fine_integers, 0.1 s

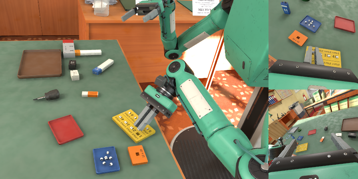R 547 -104 264, 66 70 -27, 64 -72 -28, 110. L 531 269 48, 58 42 -70, 58 -81 0, 9. Camera 633 820 568, -10 -82 -57, -99 6 10
54706,-10372,26435,-20319,-5414,-13500,11000,53120,26944,4774,-25637,-8229,-10764,893

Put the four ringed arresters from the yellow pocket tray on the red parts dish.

54717,-10369,26432,-20311,-5416,-13511,11000,53270,26899,4777,-25639,-8227,-10764,612
